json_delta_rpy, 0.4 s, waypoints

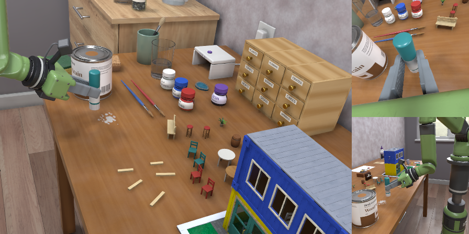R 405 209 87, 88 -1 -48, -2 -100 -1, 24. Camera 75 -467 497, 55 64 -53, 80 -60 11

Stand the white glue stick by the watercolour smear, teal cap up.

{"arm": {"position": {"x": 0.0, "y": 0.4, "z": -8.7}, "rotation": {"roll": -0.3, "pitch": -0.5, "yaw": 0.0}, "grip": 0.19}}
